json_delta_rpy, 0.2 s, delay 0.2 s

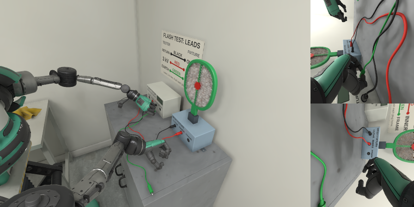R 572 -227 963, 41 -60 -68, 83 56 0, 13, tips 17 27 106, 18 67 108, 6 43 74, -10 40 66, -22 39 59. L 691 136 943, 73 0 -69, -1 100 0, 3, tips 17 -33 107, 18 -58 108, 7 -46 62, -10 -44 56, -22 -42 51. Base. Camera 349 -562 1507, 38 75 -54, 89 -45 0

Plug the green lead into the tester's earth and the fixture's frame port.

{"right": {"position": {"x": -15.6, "y": -9.0, "z": 0.1}, "rotation": {"roll": -0.2, "pitch": 0.1, "yaw": -7.9}}, "left": {"grip": 0.00}}
